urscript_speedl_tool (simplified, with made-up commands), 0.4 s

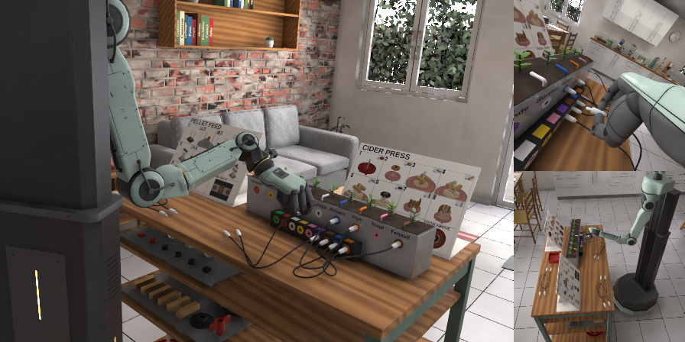R 155 500 1288, 32 95 -2, 70 -25 -67, 0, tips 23 42 128, 25 66 131, 8 54 75, -14 52 67. Base. Camera 1468, 2 28 96, 100 -5 0

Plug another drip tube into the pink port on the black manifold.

speedl(in_tool([0.028, -0.075, 0.166, -0.03, 0.13, 0.24]), a=5)
rq_move(255)
set_thumb([0.000, 0.000, 0.000])
set_index([0.000, 0.000, 0.000])
set_middle([0.000, 0.000, 0.000])
set_ring([0.000, 0.000, 0.000])
set_base([0.000, 0.000, 0.000])
